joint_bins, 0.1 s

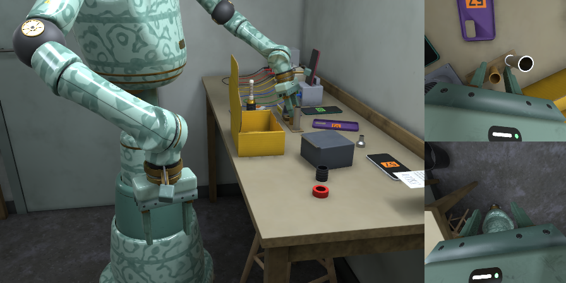R joints -15 52 -2 77 -147 77 26, 245 -559 894, 0 -2 -100, -84 -55 1, 66. L joints 40 33 -71 62 -140 49 -3, 494 252 874, 31 -14 -94, -40 -92 0, 38. Torso joints 551. Base. Camera 453 -1152 1346, -18 90 -39, 98 18 -3

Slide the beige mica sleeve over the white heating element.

128 128 128 128 128 128 128 153 128 127 128 126 129 127 127 88 128 128 128 128
